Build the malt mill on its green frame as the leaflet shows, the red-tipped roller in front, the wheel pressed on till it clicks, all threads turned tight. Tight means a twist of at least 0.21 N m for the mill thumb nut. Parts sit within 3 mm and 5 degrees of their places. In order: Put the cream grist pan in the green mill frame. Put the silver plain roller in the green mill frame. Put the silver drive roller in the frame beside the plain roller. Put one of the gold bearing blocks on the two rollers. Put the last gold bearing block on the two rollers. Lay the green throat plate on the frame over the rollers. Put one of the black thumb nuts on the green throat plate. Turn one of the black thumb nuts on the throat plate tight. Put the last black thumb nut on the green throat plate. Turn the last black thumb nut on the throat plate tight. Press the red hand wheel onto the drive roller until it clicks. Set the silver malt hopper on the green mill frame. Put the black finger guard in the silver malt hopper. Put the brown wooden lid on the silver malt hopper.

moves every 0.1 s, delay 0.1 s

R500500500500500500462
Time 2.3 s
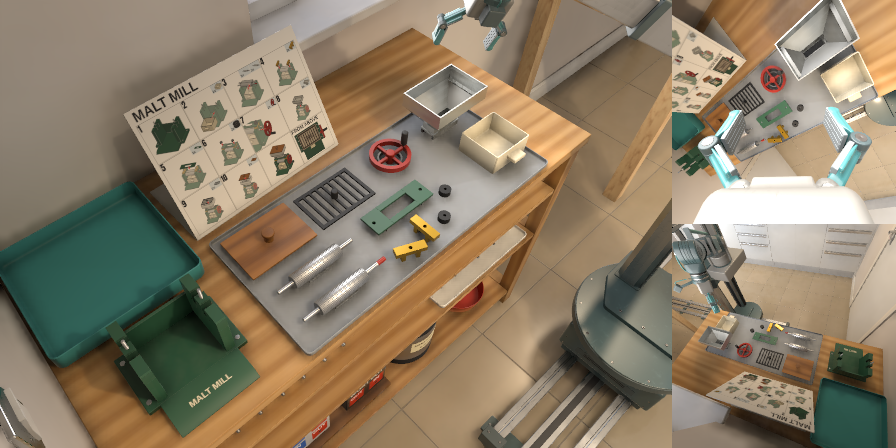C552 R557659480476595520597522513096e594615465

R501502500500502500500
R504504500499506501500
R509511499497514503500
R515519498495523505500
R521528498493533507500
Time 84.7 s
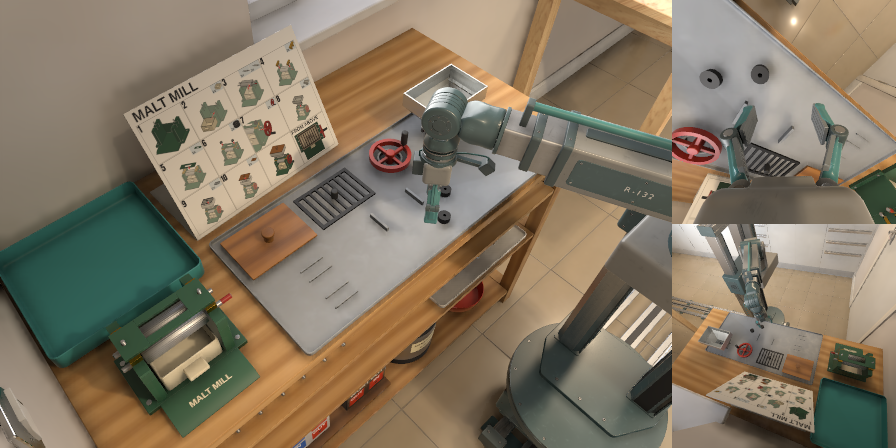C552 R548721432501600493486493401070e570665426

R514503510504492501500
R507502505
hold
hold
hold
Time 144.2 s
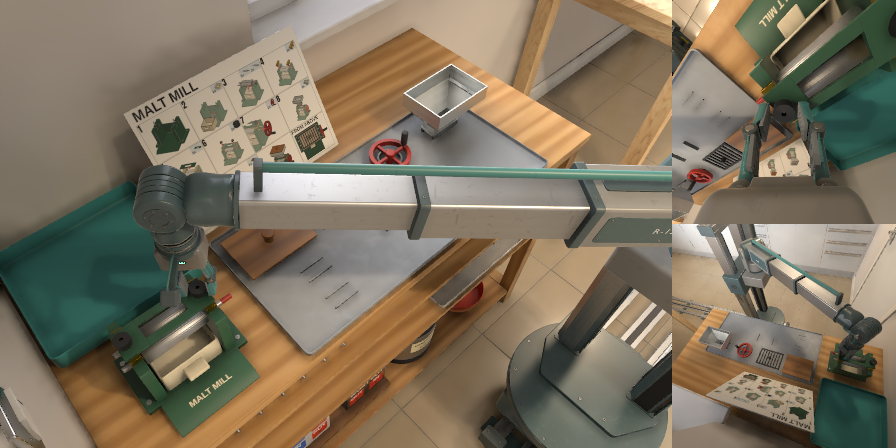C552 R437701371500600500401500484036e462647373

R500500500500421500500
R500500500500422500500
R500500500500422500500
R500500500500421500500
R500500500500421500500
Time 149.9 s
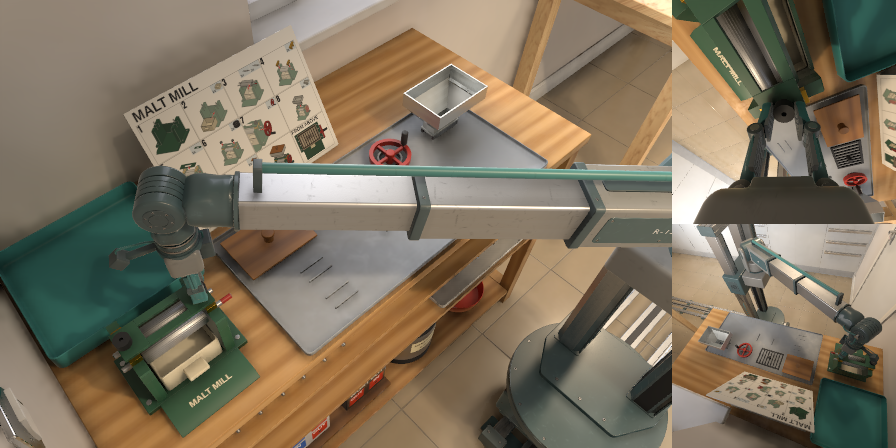C552 R437701371500600500470500595026e462647373

R500499500500450500500
R500499500500430500500
R500500500500424500500
R500501500500422500500
R501501500500422500500
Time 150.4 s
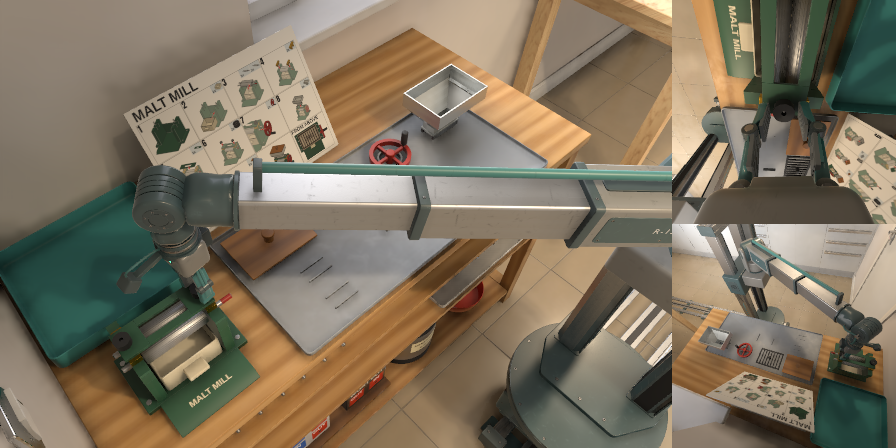C552 R437701371500600500418500558037e462647373

R501500500500422500500
R500500500500421500500
R500500500500421500500
R500500500500421500500
R500500500500422500500
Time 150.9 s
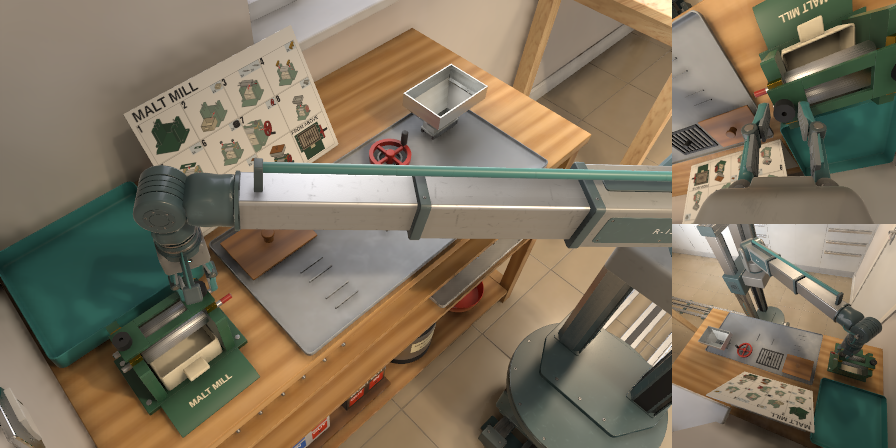C552 R437701371500600500413500452037e462647373

R500500500500422500500
R500500500500421500500
R500500500500421500500
R500500500500421500500
R500500500500422500500
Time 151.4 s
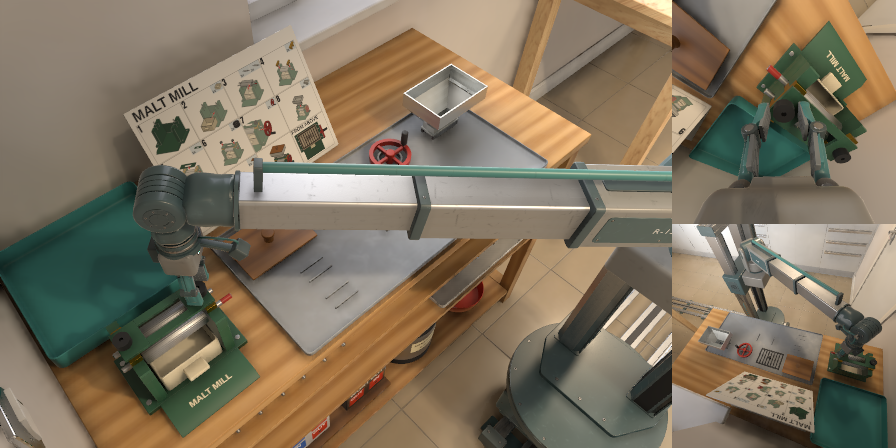C552 R437701371500600500506500400037e462647373

R500500500500422500500
R500500500500421500500
R500500500500421500500
R500500500500421500500
R500500500500422500500
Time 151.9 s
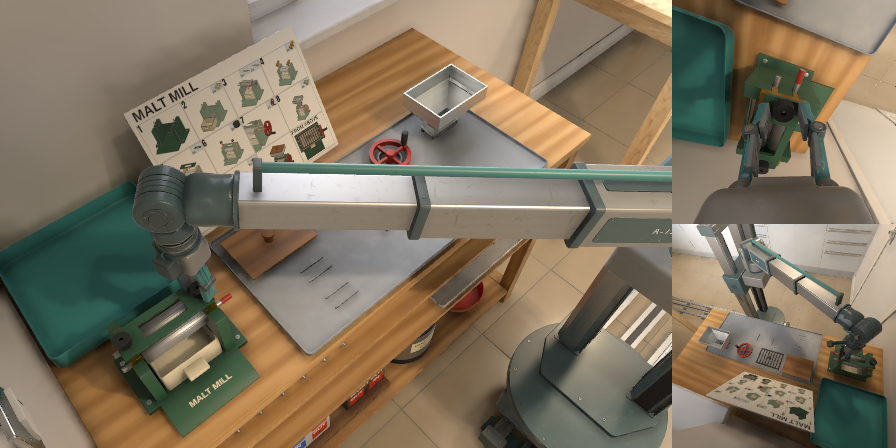C552 R437701371500600500592500462037e462647373

R500500500500422500500
R500500500500421501500
R500500500500421501500
R500500500500421500500
R500500500500426500500
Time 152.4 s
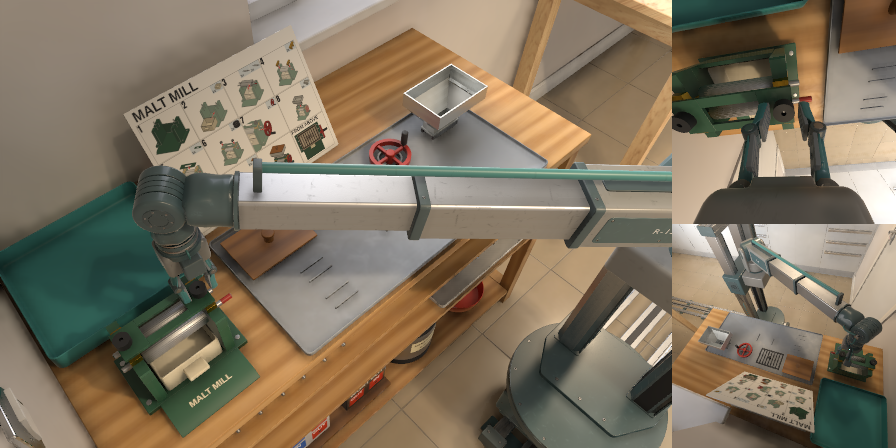C552 R437701371500600500575500566037e462647373

R500500500500446500500
hold
R500500501500489500500
hold
hold
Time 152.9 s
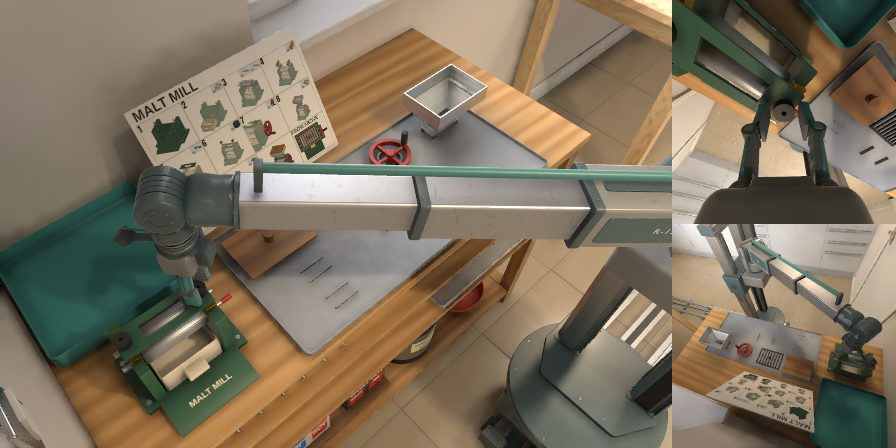C552 R437701371500600500515500599037e462647373

R500500500
R500500500500514500463
R500500500500537500500
R500500500500559500500
R500500500500572500500
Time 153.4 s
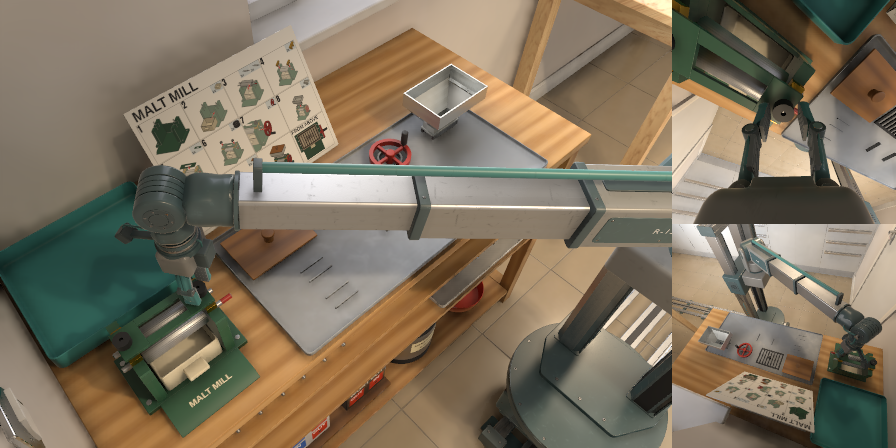C552 R437701371500600500528500596032e462647373

R500500500500577500500
R500500500500579500500
R500500500500579500500
R500500500500579500500
R500500501500579500500
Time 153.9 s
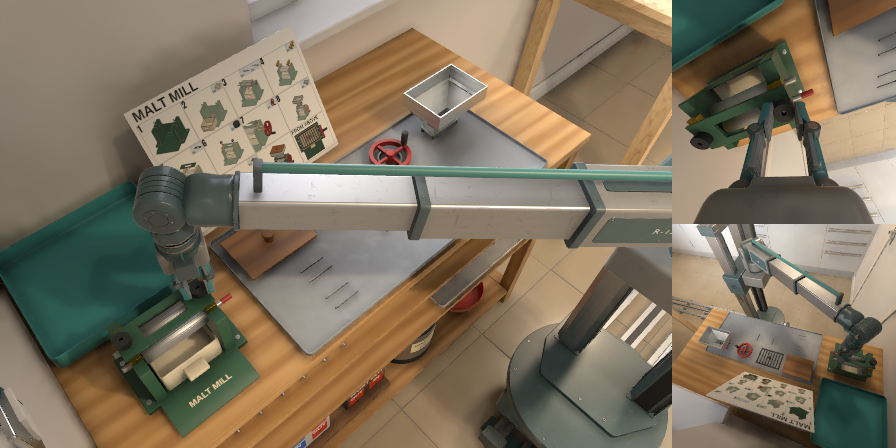C552 R437701371500600500598500522027e462647373

R500500501500579500500
R500500501500578500500
R500500501500578500500
R500500500500579500500
R501499500500579500500
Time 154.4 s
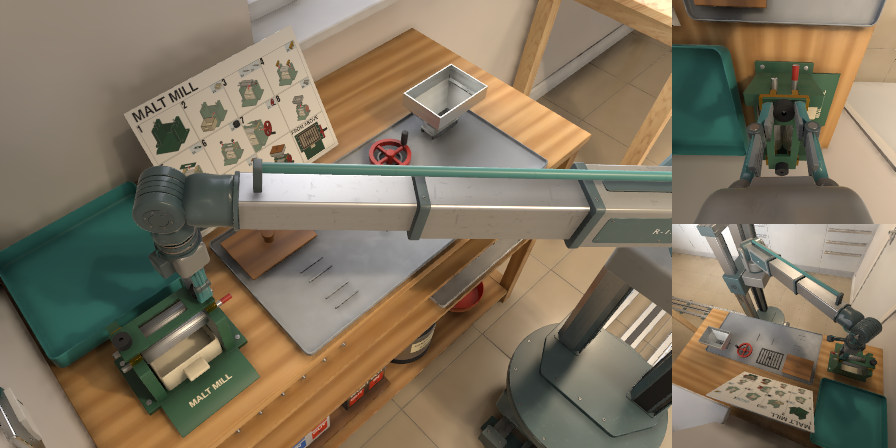C552 R437701371500600500562500422027e462647373

R501499500500579500500
R501499500500579500500
R501499500500579500500
R501499500500579500500
R501499500500578500500
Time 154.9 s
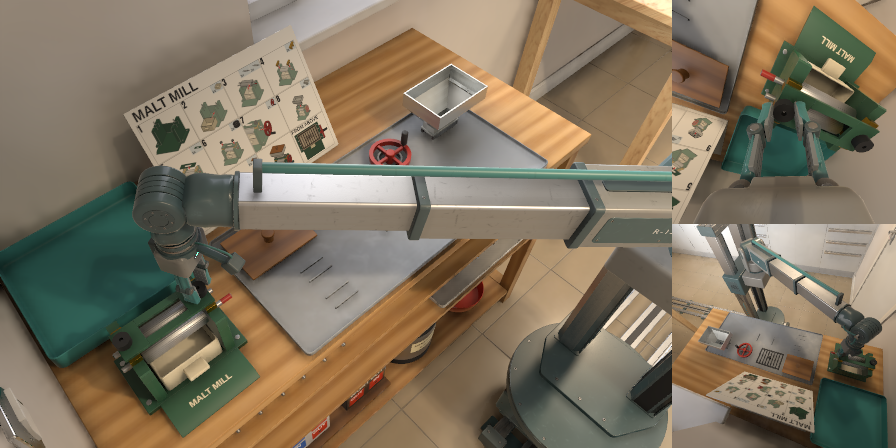C552 R437701371500600500456500410027e462647373

R501499500500578500500
R500499500500578500500
R500499500500579500500
R500499500500579500500
R500499500500579500500
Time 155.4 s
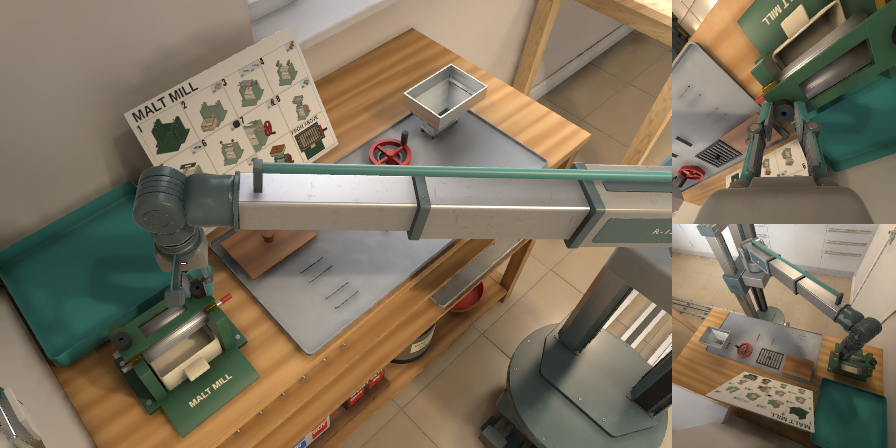C552 R437701371500600500400500500027e462647373

R500499500500579500500
R500499500500579500500
R500499500500565500500
R500499500500541500500
R500499500500519500500
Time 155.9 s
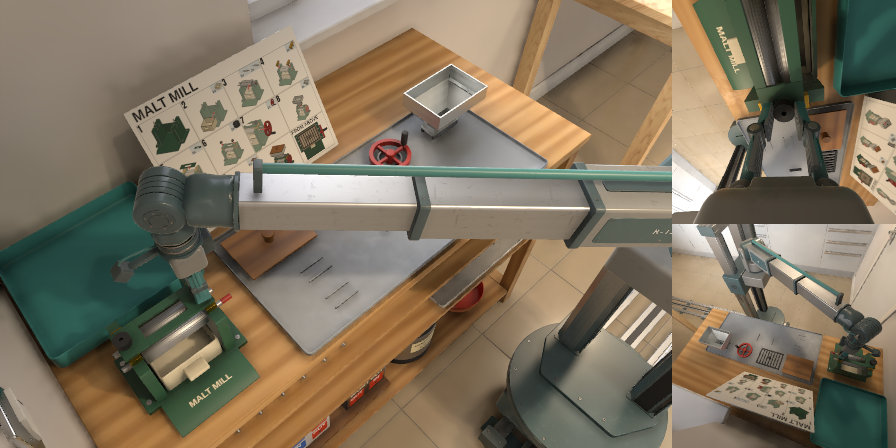C552 R437701371500600500454500589027e462647373

hold
hold
hold
R500499500500475500510
R500499500500450500509
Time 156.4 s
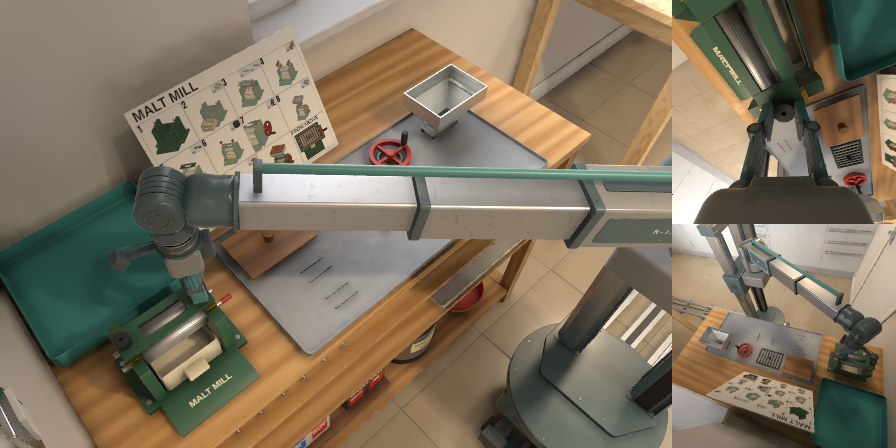C552 R437701371500600500470500595027e462647373

R500499500500430500500
R500499500500424500500
R500500500500422500500
R500500500500422500500
R500500500500422500500
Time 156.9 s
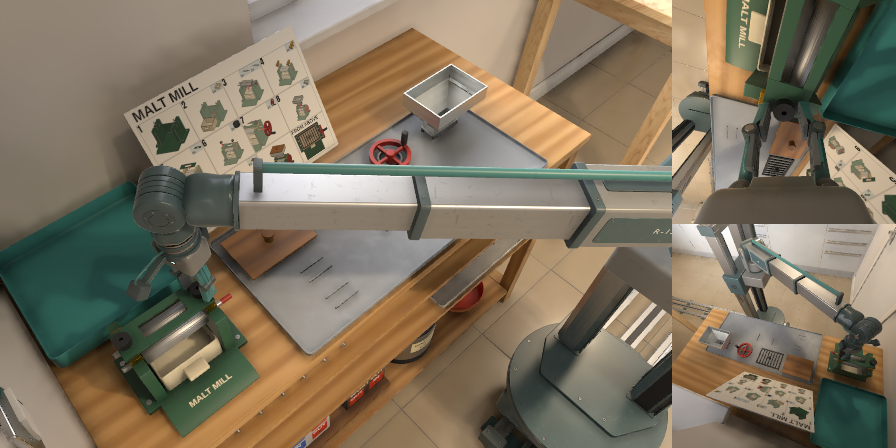C552 R437701371500600500408500538036e462647372

R500500500500421500500
R500500500500421500500
R500500500500421499500
R500500500500422499500
R500500500500422500500
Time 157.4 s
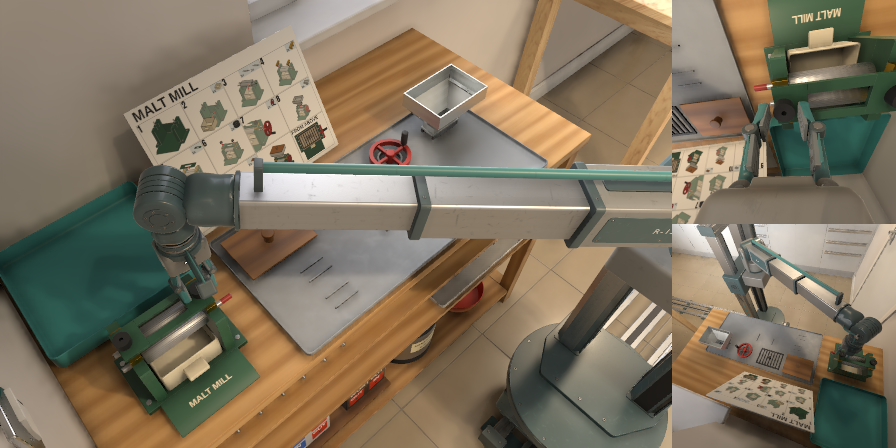C552 R437701371500600500425500433036e462647373

R500500500500421500500
R500500500500421500500
R500500500500421500500
R500500500500422500500
R500500500500422500500
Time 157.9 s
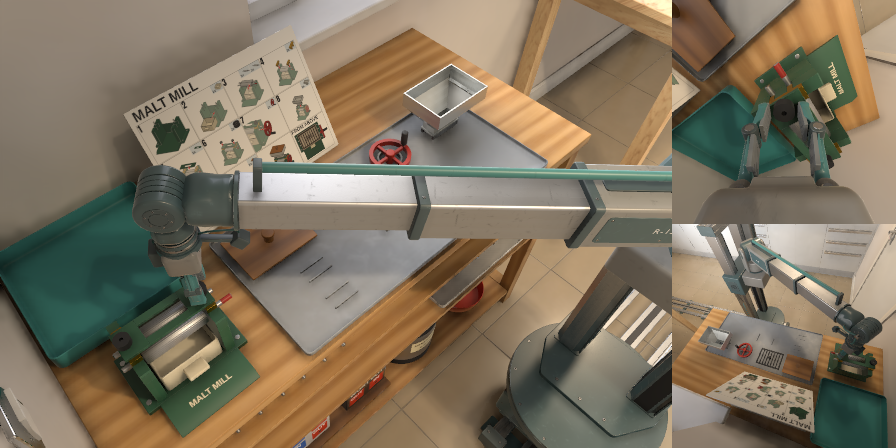C552 R437701371500600500528500404036e462647373

R500500500500421500500
R500500500500421500500
R500500500500421500500
R500500500500422500500
R500500500500422500500
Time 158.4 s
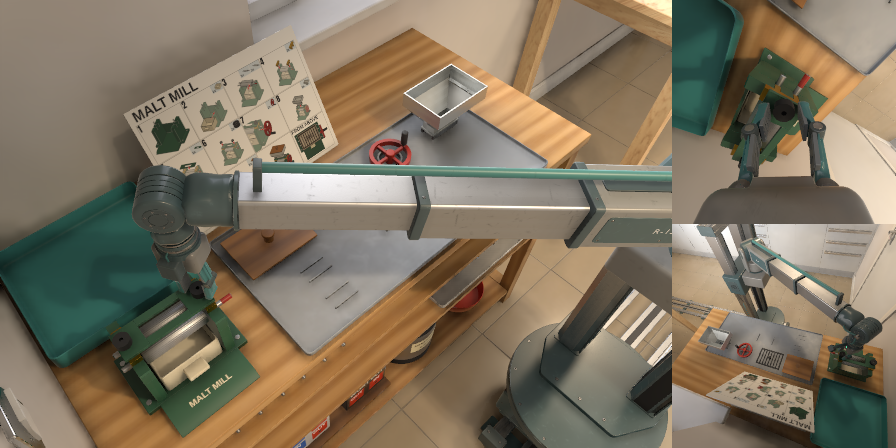C552 R437701371500600500599500483036e462647373

R500500500500421500500
R500500500500421500500
R500500500500421500500
R500500500500426500500
R500500500500446500500
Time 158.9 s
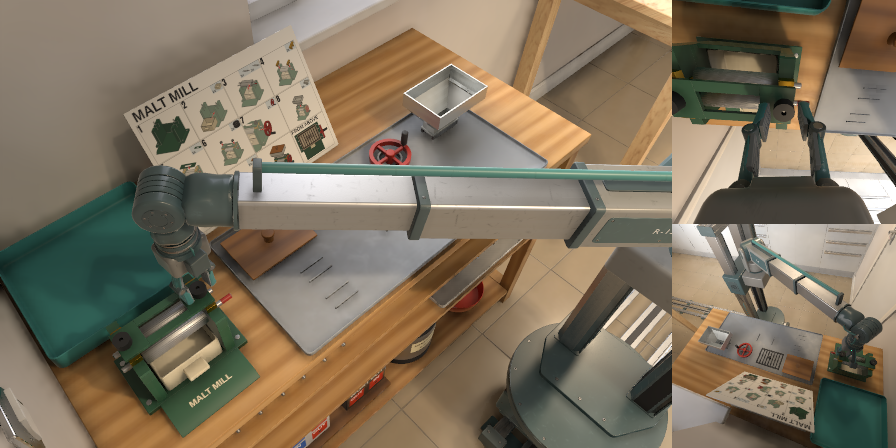C552 R437701371500600500558500581036e462647373

hold
hold
hold
hold
hold
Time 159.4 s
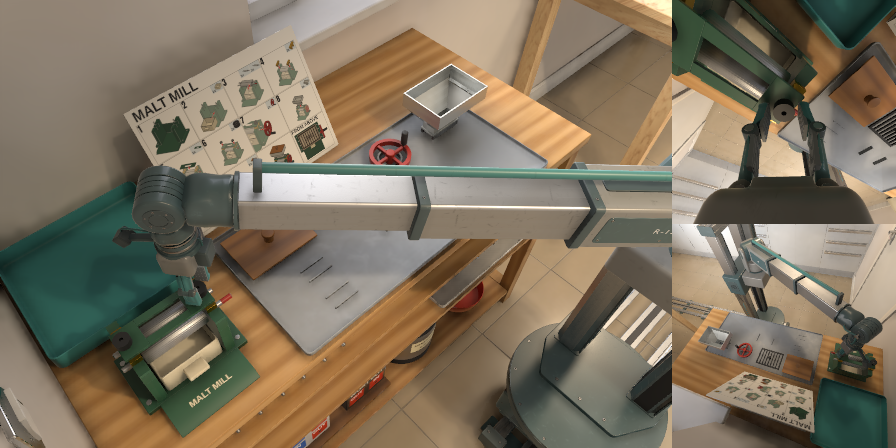C552 R437701371500600500515500599036e462647372

R500500500500523500464
R500500500500546500500
R500500500500564500500
R500500500500570500500
R500500500500572500500
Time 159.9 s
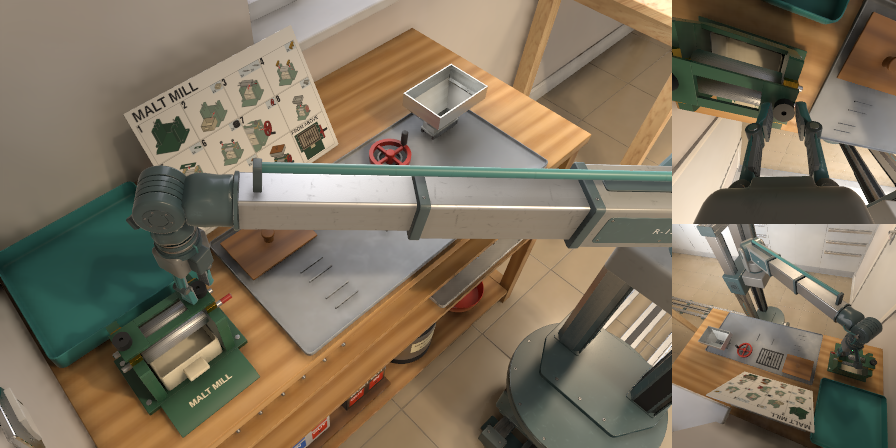C552 R437701371500600500560500580027e462647373

R500500500500573500500
R500500500500573500500
R500500500500573500500
R500500500500573500500
R500500500500573500500
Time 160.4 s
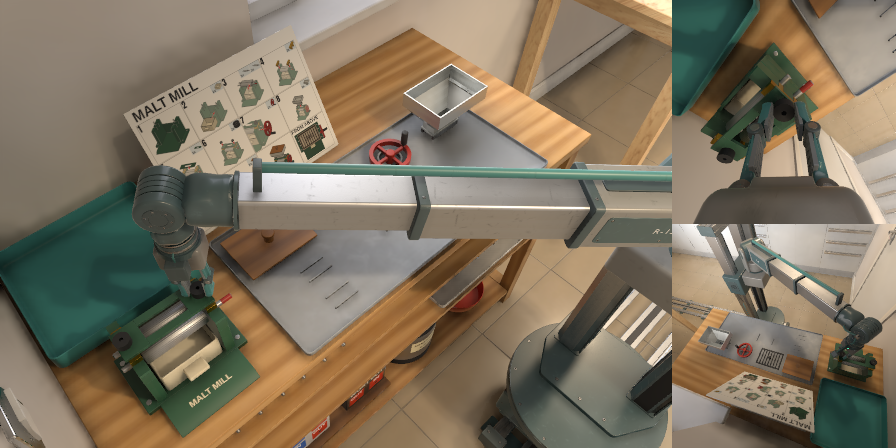C552 R437701371500600500599500489027e462647373

R500500500500573500500
R500500500500573500500
R500500500500573500500
R500500500500573500500
R500500500500573500500
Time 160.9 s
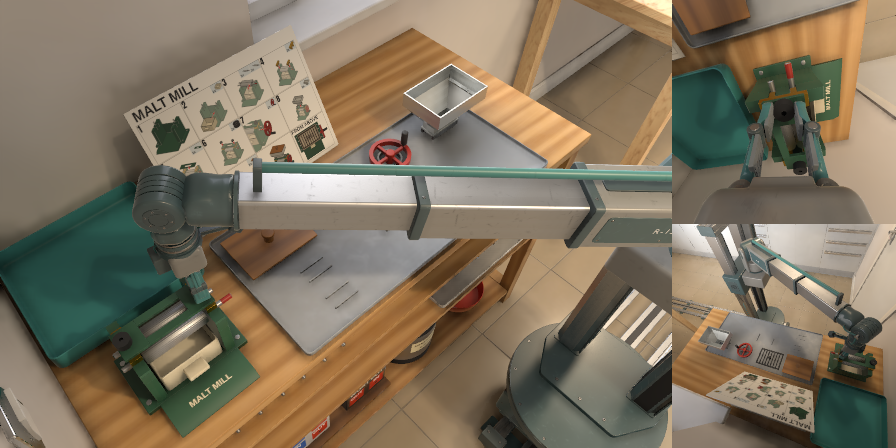C552 R437701371500600500541500409027e462647373

R500500500500573500500
R500500500500573500500
R500500500500574500500
R500500500500574500500
R500500500500575500500
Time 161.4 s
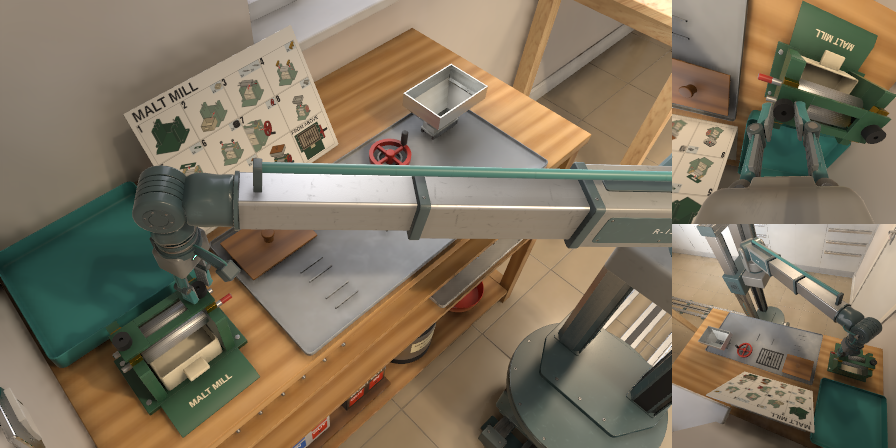C552 R437701371500600500443500418027e462647373

R500500500500575500500
R500500500500575500500
R500500500500575500500
R500500500500575500500
R500500500500574500500
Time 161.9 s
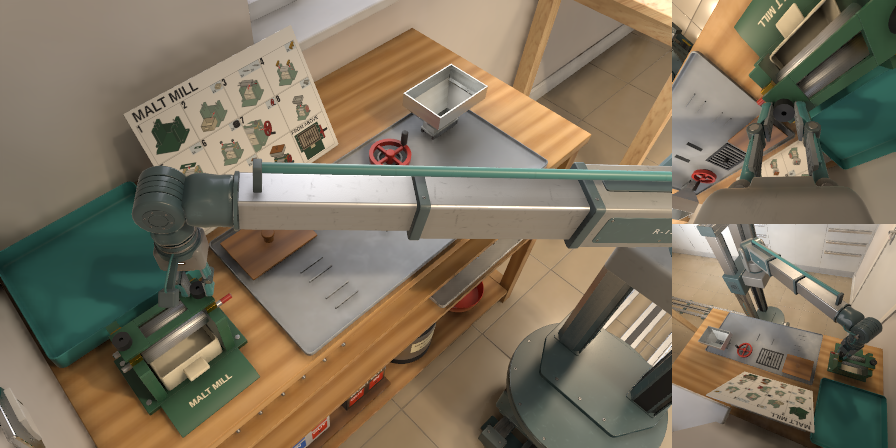C552 R437701371500600500400500508027e462647372

R500500500500571500500
R500500500500552500500
hold
hold
hold
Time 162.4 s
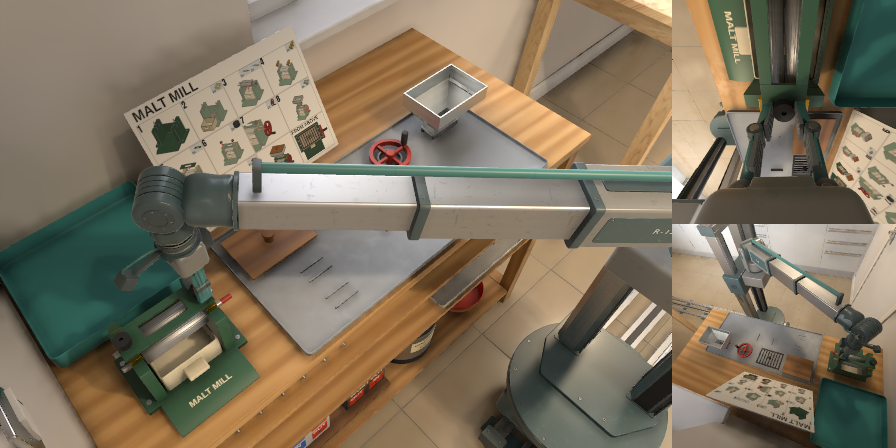C552 R437701371500600500432500573027e462647373

hold
hold
R500500500500502500513
hold
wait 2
R500500500500500500500
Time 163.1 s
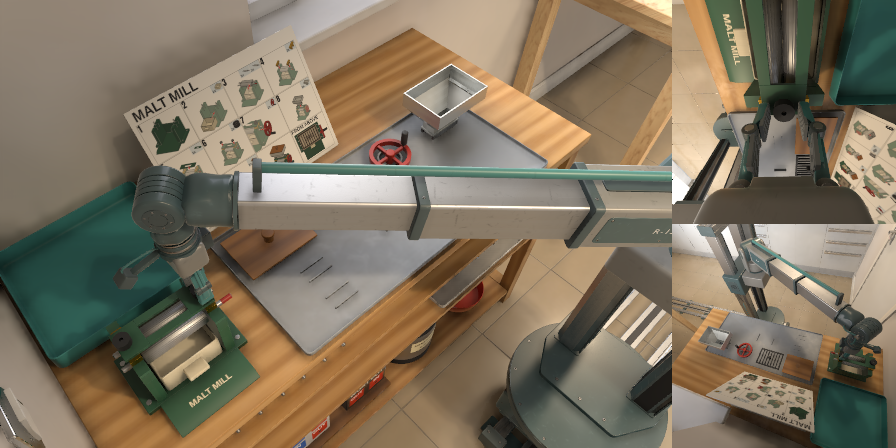C552 R437701371500600500433500575040e462647373

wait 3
R501496501500499500494
R503493503500498500500
R508488510502492500500
R515488520504483500500
R526492533507470499500
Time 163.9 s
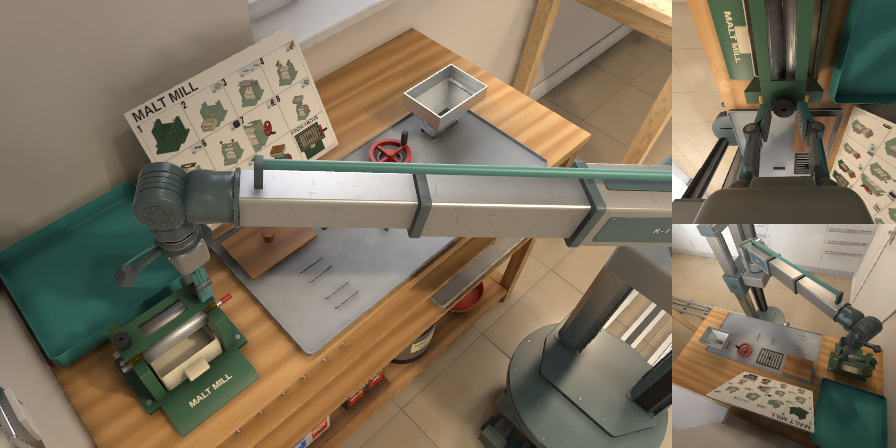C552 R438699372500600500431500573034e462645373

R536498545509459497500
R543505553510451495500
R547509558511447493500
R548511560512445491500
R549512560512444488500
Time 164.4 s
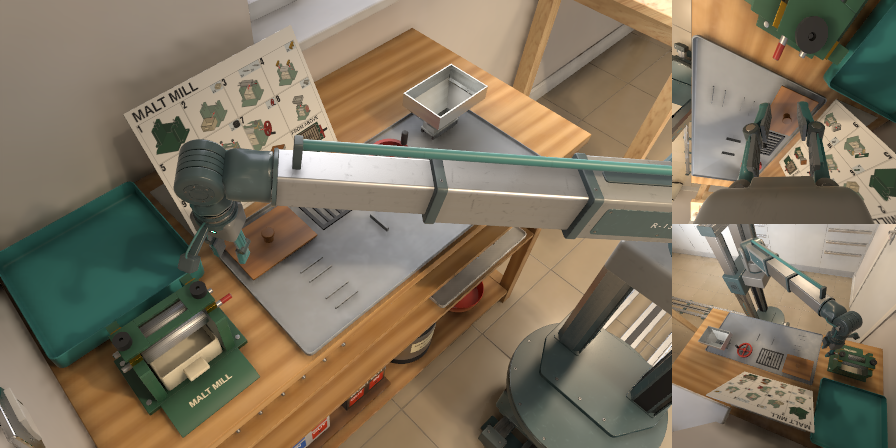C552 R452698390501599513403498525034e476645383

R548512560511445486500
R548513560511445483500
R548512560510446481500
R548512559510447479500
R548511559509448477500
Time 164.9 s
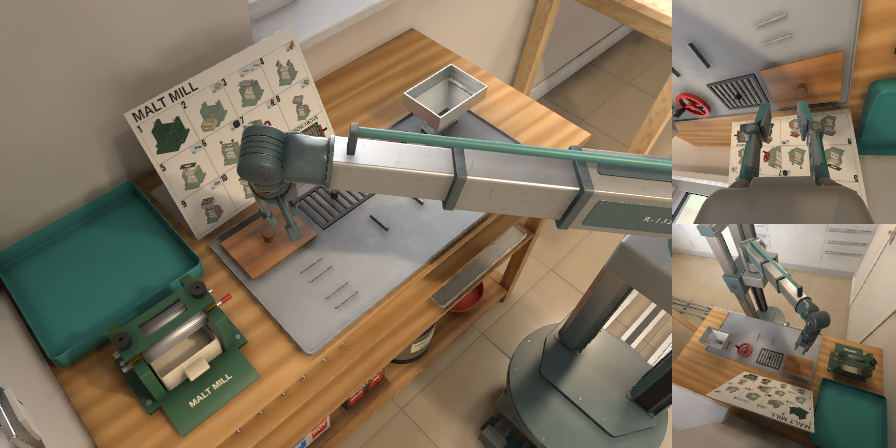C552 R473703414503595530415518450034e495652396

R547512558509448475500
R547512558508449472500
R547512557507450470500
R546511558506452469500
R546511557505453467500
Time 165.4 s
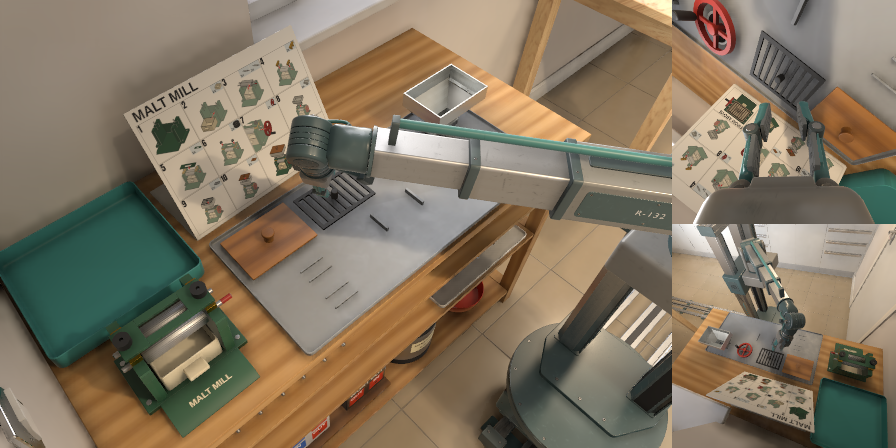C552 R493708438509589545481546413034e512660409

R546511557504454465500
R546511556503454464500
R546511556502455462500
R546511555501457461500
R542510552500461463500
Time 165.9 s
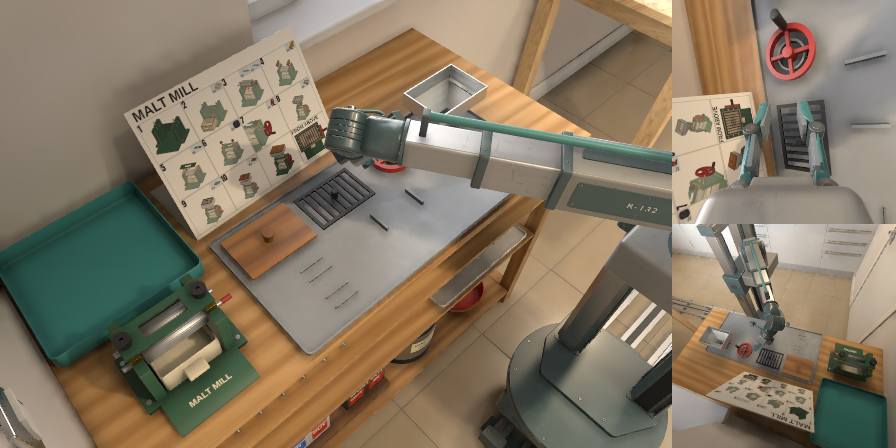C552 R512713462517580558559539429034e527668423

R537509546500466466500
R528507534500475474500
R518504522500484482500
R510502511500491490500
R504501505
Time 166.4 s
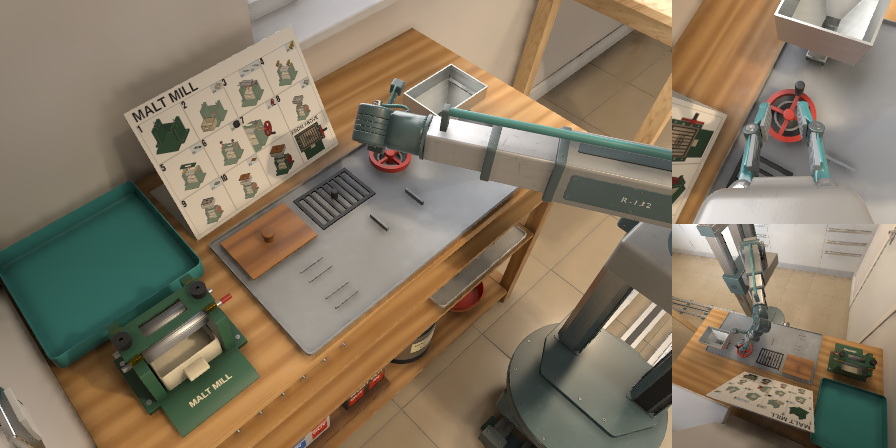C552 R527716479522572566593504464034e537675433

hold
hold
R500500500
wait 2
R500503500
R500508500
R500517500
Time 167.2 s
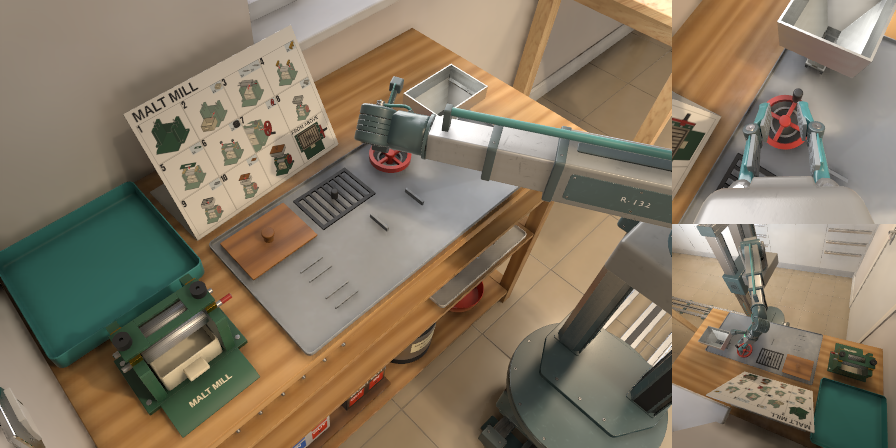C552 R528717480523571567595500468034e538676433

R500525500
R500530500
R500530500
R500523500
R500516500
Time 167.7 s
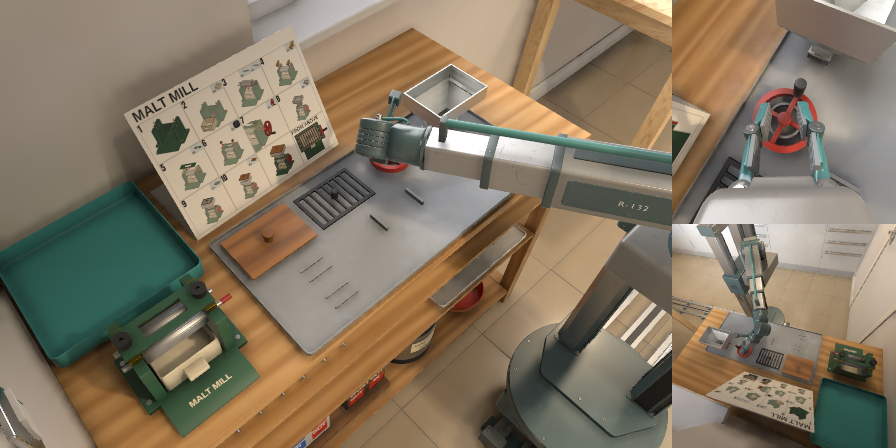C552 R528726481523571567595500468034e538684434

R500508500
hold
hold
hold
R500500499500500500466
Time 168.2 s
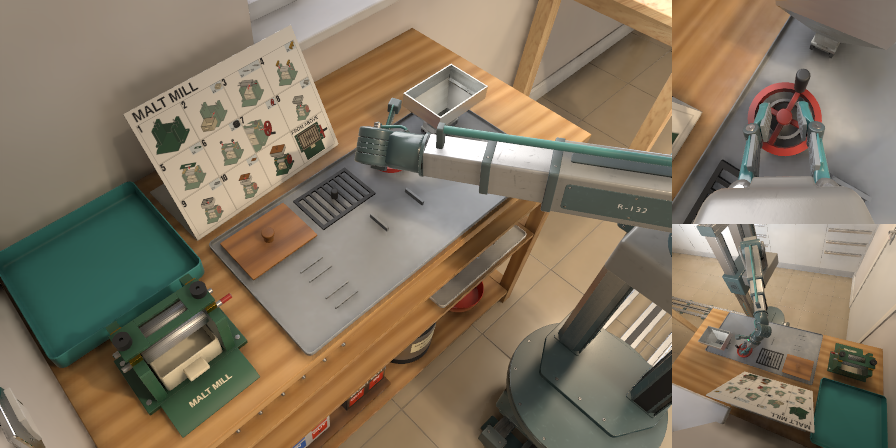C552 R528730481523571567595500468034e538687434

hold
hold
R500500500
hold
hold
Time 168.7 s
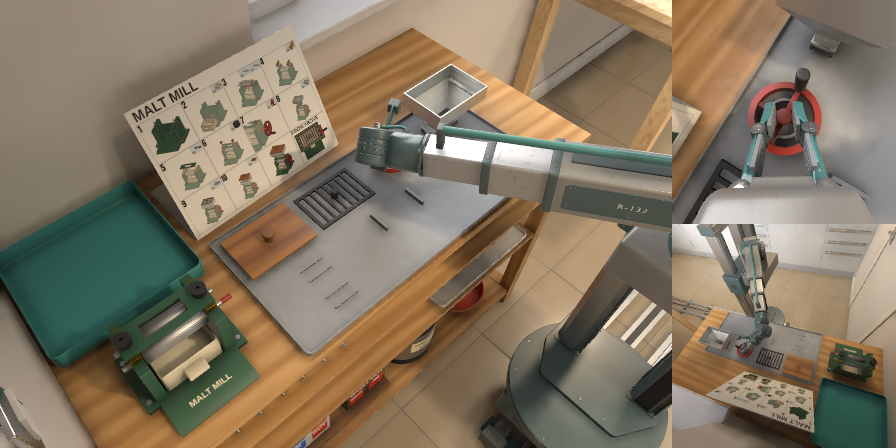C552 R528730480523571567595500468021e538687433

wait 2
R500496500
R499491499
R495480494498500502500
R489472486496500505500
R478469472491500510500
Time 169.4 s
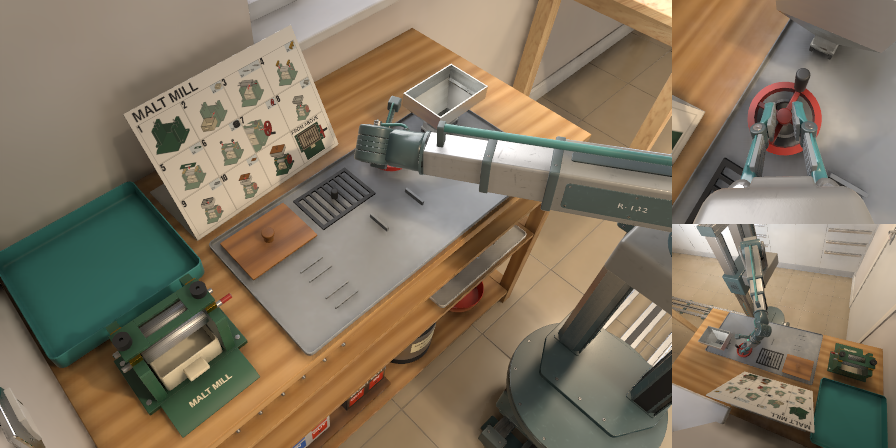C552 R527728480523571567595500468021e538685433

R467473459486500515500
R457480446482500520500
R451486438479500523500
R447491434478500525500
R446492432477500525500
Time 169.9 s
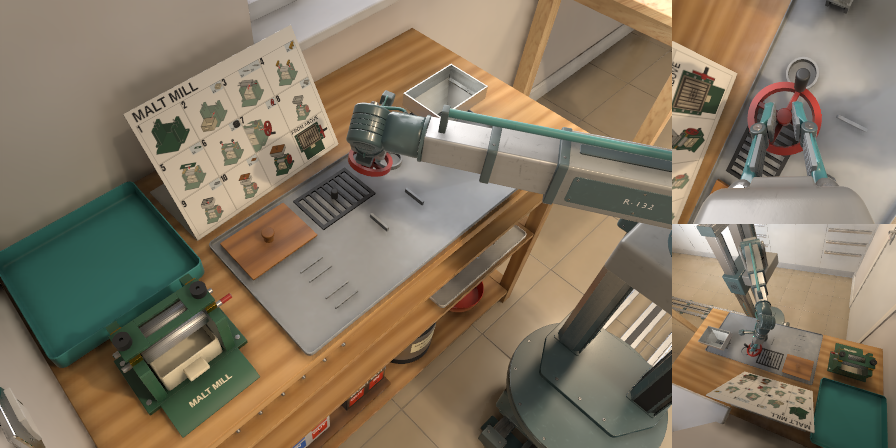C552 R514718463505585552593515466021e535669426

R445493432477500526500
R446493432477500526500
R446492432477500526500
R446492432477500526500
R445491431476500526500
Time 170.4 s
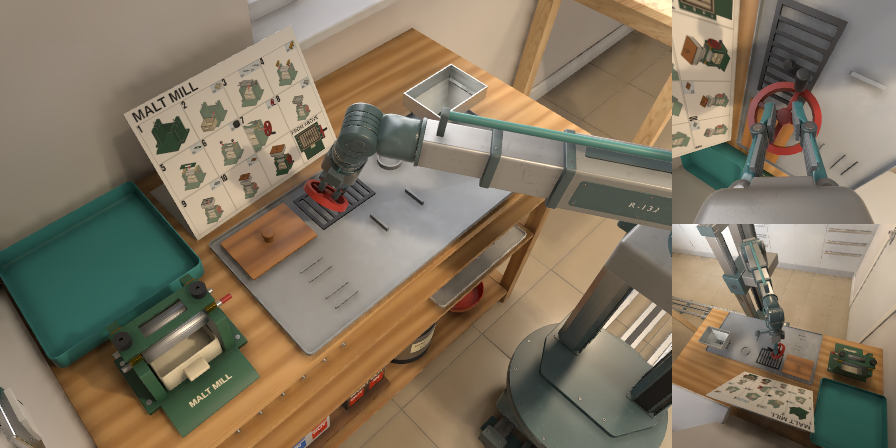C552 R491715436472593523584535458021e531663417

R445491431476500526500
R445491431477500526500
R447491433477500526500
R450491437479500524500
R456492445480500521500
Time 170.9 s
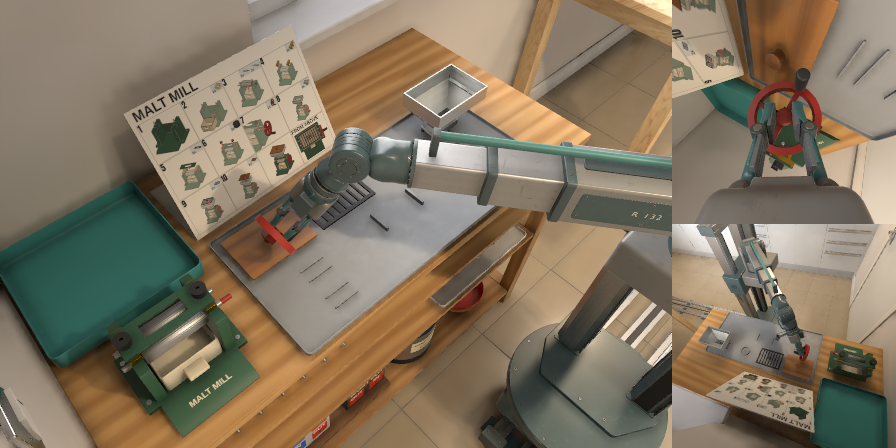C552 R468711408440580495568548445021e527667407

R467493459485500516500
R478496473490500511500
R488498486495500507500
R494499493
hold
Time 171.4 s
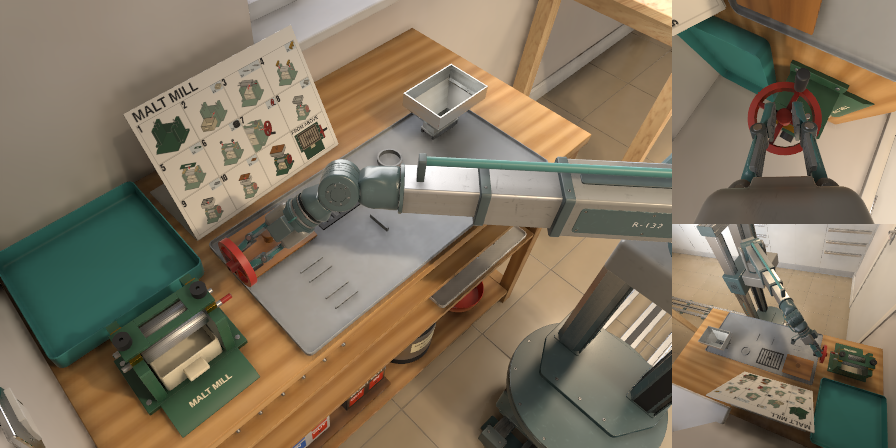C552 R455709391424563481558550435021e523673400

R500500499499500500500
hold
hold
hold
R501501499
R502503497
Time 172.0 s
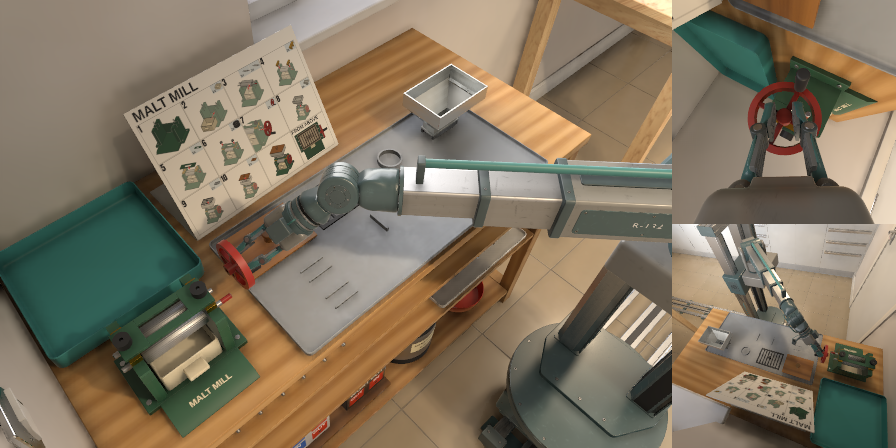C552 R454709391424562480557550434021e523674400

R505508492
R507512487
R508515483
R506515482
R502511483
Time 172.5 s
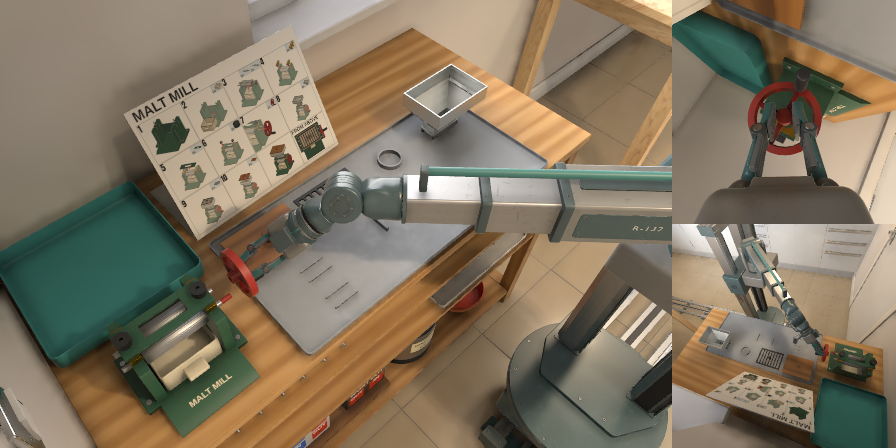C552 R456713387424562480557550434021e524676397

R498508485
R495504488
R494502491
R495500494
R496500496
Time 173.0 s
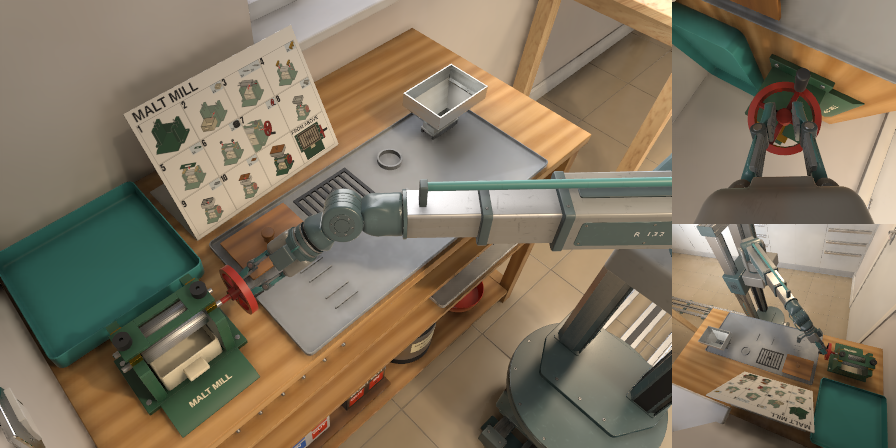C552 R455716381424562480557550434021e524679391

hold
hold
hold
hold
R500499499
R498499498
